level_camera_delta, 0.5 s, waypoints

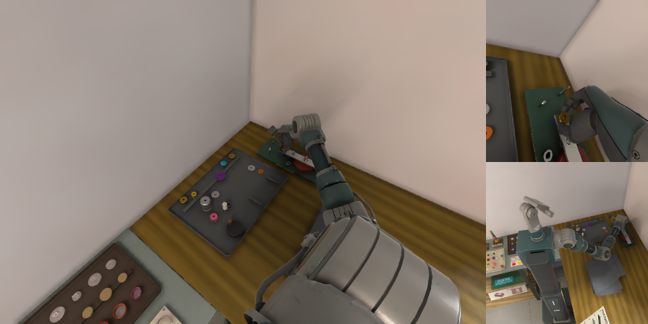R 167 626 642, 0 100 1, -13 -1 99, 20, tips 15 29 124, 24 64 125, 7 64 125, -10 40 60, -21 39 55. Base. Head -46 48. Camera 682, 0 75 67, 100 0 0

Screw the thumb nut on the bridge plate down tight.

R500500500499621501485t501510497i499493498m499494498r500501497l500501498 B500500500
